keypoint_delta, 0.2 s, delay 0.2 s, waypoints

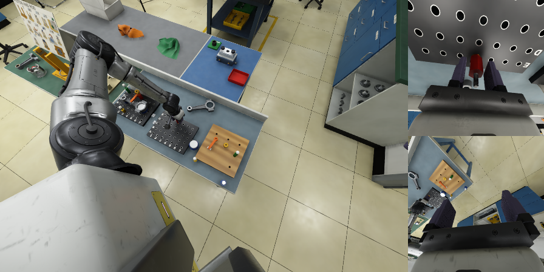R 411 228 35, 0 100 0, 54 0 -84, 94. L -165 754 404, 0 100 0, -88 0 48, 38. Base. Head 57 69. Camera 793, 0 93 36, 100 0 0

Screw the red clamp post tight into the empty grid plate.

R500500500 L500500500497500452504500549 B500500500 E499500
